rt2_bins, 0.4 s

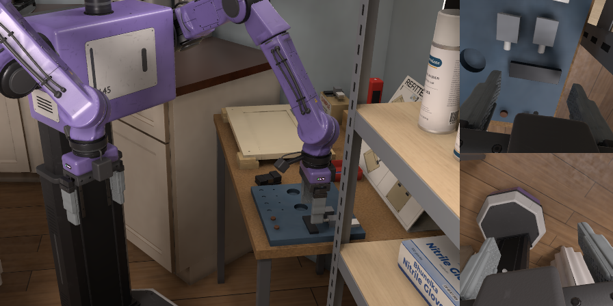R 341 -250 981, 0 0 -100, -1 -100 0, 94. L 544 212 850, 0 0 -100, 77 -64 0, 80. Base. Camera 1145 -757 1548, -60 67 -44, 74 67 1

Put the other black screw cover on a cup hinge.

0 128 128 128 128 128 128 0 127 128 105 128 128 128 37 128 128 128
